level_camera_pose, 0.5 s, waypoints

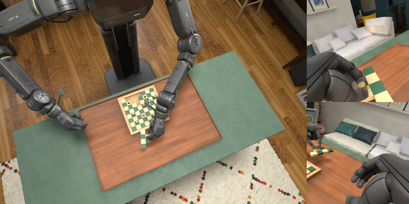R -297 854 202, 47 87 11, 51 -17 -84, 22, tips 12 22 104, 20 57 105, 5 57 105, -8 34 55, -18 33 50. L 2 928 157, -44 85 -27, -13 24 96, 6, tips 13 -30 105, 21 -50 106, 5 -47 105, -8 -34 54, -18 -33 49. Base. Camera 1008, 3 94 33, 100 -3 0
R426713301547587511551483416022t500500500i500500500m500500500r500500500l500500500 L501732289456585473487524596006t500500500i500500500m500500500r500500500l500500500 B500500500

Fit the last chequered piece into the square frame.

R426714301547587511551483416022l500500499 L492730315450586505547522585000t500497499i499502499m500502499r500500501l500500501
